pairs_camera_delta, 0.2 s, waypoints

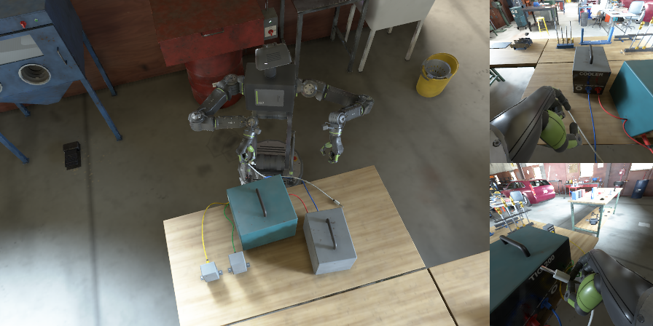R 24 1 2069, 37 85 37, -86 46 -21, 0, tips 16 35 106, 19 53 109, 7 45 63, -10 43 56, -22 42 51. L 426 -25 2026, -44 62 66, -54 -76 36, 15, tips 17 -26 107, 17 -68 108, 6 -43 75, -10 -40 67, -21 -39 59. Base. Camera 2040, -6 -50 -86

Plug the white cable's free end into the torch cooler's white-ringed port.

R: position x=+0 y=+0 z=+0 rotation rx=-0.2 ry=+0.2 rz=+0.2 grip=+1 thumb thumb_x=+2 thumb_y=+10 thumb_z=-5 index index_x=+2 index_y=-9 index_z=-6 middle middle_x=+0 middle_y=+0 middle_z=+0 ring ring_x=+0 ring_y=+0 ring_z=+0 little little_x=+1 little_y=-1 little_z=+1 | L: position x=-2 y=+66 z=+38 rotation rx=+13.6 ry=-15.3 rz=-9.8 thumb thumb_x=+0 thumb_y=+0 thumb_z=+0 index index_x=+0 index_y=+0 index_z=+0 middle middle_x=+0 middle_y=+0 middle_z=+0 ring ring_x=+0 ring_y=-1 ring_z=+1 little little_x=+0 little_y=+0 little_z=+0 | base forward=+0 left=+0 turn_left=+0.0
